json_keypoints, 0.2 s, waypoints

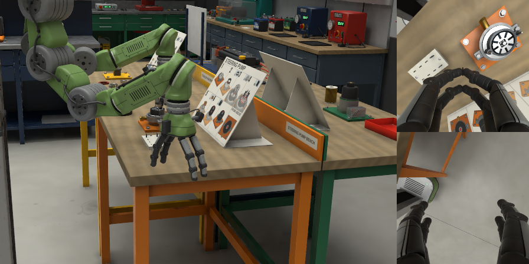R 385 -507 106, 1 0 -100, 52 -86 1, 126, tips 18 -74 147, 18 74 147, -18 74 147, -18 -74 147. L 505 137 120, 0 -1 -100, 62 78 -1, 0, tips 18 6 147, 18 -8 147, -18 -6 146, -18 6 146. Base. Camera 35 -1794 589, 29 92 -28, 96 -29 2
{"right": {"points": [383.3, -507.1, 225.5, 346.8, -444.6, 105.1, 422.2, -569.8, 106.0], "thumb": [18.4, -73.8, 146.7], "index": [18.4, 73.6, 146.7], "middle": [-18.4, 73.6, 146.7], "ring": [-18.4, -73.6, 146.7]}, "left": {"points": [505.2, 137.8, 240.4, 511.4, 144.5, 120.3, 499.0, 128.9, 120.4], "thumb": [18.4, 6.5, 146.7], "index": [18.4, -7.6, 146.8], "middle": [-18.4, -6.4, 145.7], "ring": [-18.4, 5.7, 145.8]}, "base": [0.0, 0.0, 0.000]}

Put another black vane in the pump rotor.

{"right": {"points": [383.3, -506.9, 225.7, 346.8, -444.5, 105.2, 422.1, -569.7, 106.1]}, "left": {"points": [515.3, 169.0, 239.8, 520.3, 176.7, 119.7, 510.6, 159.2, 119.9], "thumb": [18.4, 0.3, 144.1], "index": [18.4, 1.4, 143.2], "middle": [-18.4, -0.4, 142.8], "ring": [-18.4, -0.7, 142.9]}, "base": [0.0, 0.1, 0.000]}
